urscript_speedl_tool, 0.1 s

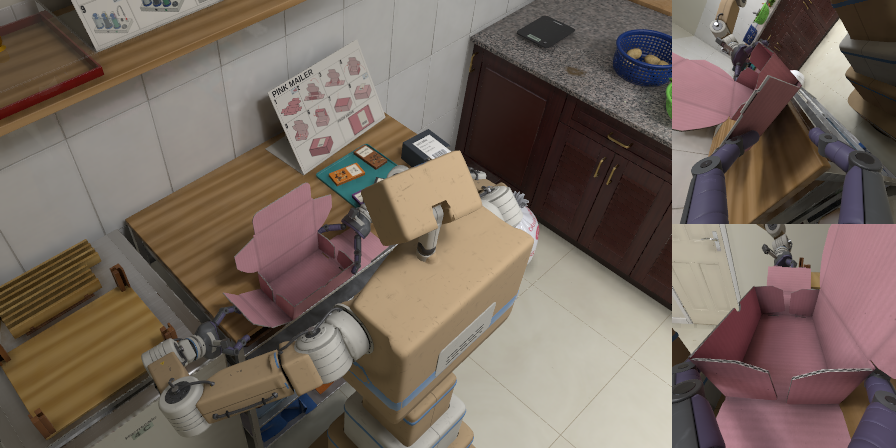R -15 1429 1159, -66 38 -65, -70 0 72, 126, tips 0 -92 135, 0 89 136. L -248 1433 921, 61 42 67, 23 72 -66, 57, tips 0 37 146, 0 -37 147. Base. Camera 1484, 0 75 67, 100 0 0

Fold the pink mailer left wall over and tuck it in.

speedl(in_tool([0.000, 0.000, 0.000, 0.00, 0.00, 0.00]), a=5) # right
rq_move(1) # right
set_thumb([0.000, 0.048, 0.029]) # right
set_index([0.000, -0.071, 0.031]) # right
speedl(in_tool([0.000, 0.000, 0.000, 0.00, 0.00, 0.00]), a=5) # left
rq_move(139) # left
set_thumb([0.000, 0.000, 0.000]) # left
set_index([0.000, 0.000, 0.000]) # left
set_base([0.000, 0.000, 0.00])
